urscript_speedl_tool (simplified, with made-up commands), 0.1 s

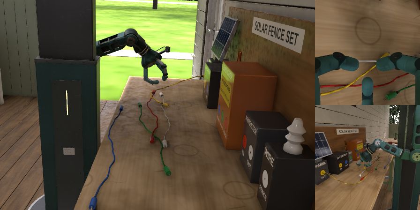R 42 378 1480, 51 78 -36, -47 -10 -88, 30, tips 0 -23 136, 20 12 136, -20 12 137. Base. Camera 469, 1 32 95, 100 -5 0

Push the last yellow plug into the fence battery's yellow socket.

speedl(in_tool([-0.049, 0.095, 0.039, -0.44, -0.15, -0.30]), a=5)
rq_move(202)
set_thumb([0.000, 0.000, 0.000])
set_index([0.000, 0.000, 0.000])
set_middle([0.000, 0.000, 0.000])
set_base([0.000, 0.000, 0.00])
